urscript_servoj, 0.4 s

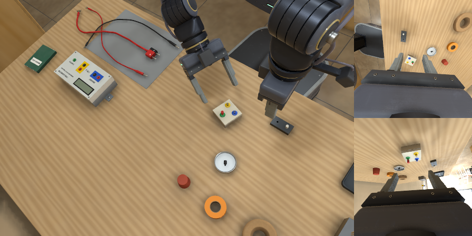R joints -4 65 34 81 -26 22 -38, 540 175 882, 16 70 -69, -97 25 3, 82. L joints 12 29 8 75 -25 75 -78, 525 334 994, -1 0 -100, 98 20 -1, 52. Torso joints 483. Camera 800 460 1519, -18 -43 -89, -73 66 -17
servoj([-0.0736, 1.1409, 0.6016, 1.4181, -0.4519, 0.3903, -0.6711]) # right
rq_move(65) # right
servoj([0.2156, 0.5117, 0.1338, 1.3090, -0.4294, 1.3154, -1.3568]) # left
rq_move(135) # left
set_torso([0.483])

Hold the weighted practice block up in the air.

servoj([-0.0001, 1.2311, 0.6682, 1.4023, -0.4889, 0.3827, -0.8122]) # right
rq_move(72) # right
servoj([0.2355, 0.5688, 0.1612, 1.2538, -0.4505, 1.3193, -1.5229]) # left
